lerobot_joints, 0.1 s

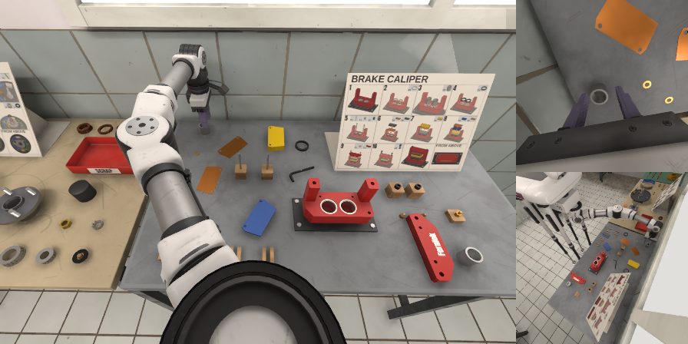R joints -35 91 94 46 86 88 84, 915 150 69, 0 0 -100, -100 7 0, 49. Torso joints 670. Base. Head -3 52. Camera 245 -4 604, 62 -3 -79, -5 -100 0
{"j1.pos": -35.3, "j2.pos": 91.2, "j3.pos": 94.3, "j4.pos": 45.8, "j5.pos": 86.2, "j6.pos": 87.5, "j7.pos": 83.7, "grip.pos": 45, "t1.pos": 669.5, "forward.pos": 0.0, "left.pos": 0.0, "turn_left.pos": 0.0, "pan.pos": -2.9, "tilt.pos": 51.9}

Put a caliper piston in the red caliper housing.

{"j1.pos": -34.5, "j2.pos": 91.4, "j3.pos": 95.5, "j4.pos": 45.2, "j5.pos": 87.4, "j6.pos": 87.2, "j7.pos": 83.4, "grip.pos": 45, "t1.pos": 669.5, "forward.pos": -0.1, "left.pos": -0.3, "turn_left.pos": 0.0, "pan.pos": -2.9, "tilt.pos": 51.9}
